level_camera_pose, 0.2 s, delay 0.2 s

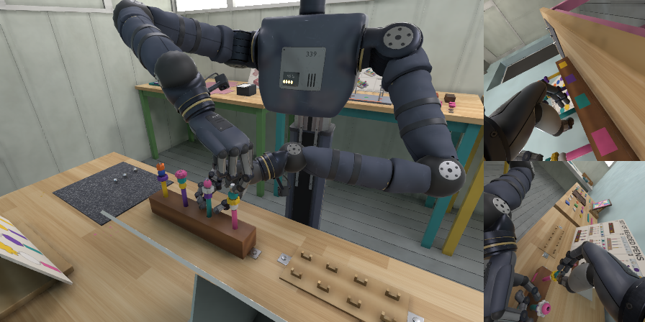R -22 257 412, 1 100 -6, 81 -4 -59, 6, tips 15 35 124, 23 54 125, 6 58 126, -10 41 60, -21 41 54. L -77 341 458, -55 26 -80, 82 0 -57, 28, tips 15 -25 124, 24 -69 125, 6 -68 125, -10 -40 66, -22 -40 59. Base. Camera 407, -1 46 89, 100 3 0
R495564353501600494581496441006t500500500i500500500m500500500r500500500l500500500 L481585364445526420582500443028t500500500i500500500m500500500r500500500l500500500 B500500500

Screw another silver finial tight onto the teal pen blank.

R495564352501600494581496441000t499503499m500496498 L481585364445526420582500443029t501500500l500500499
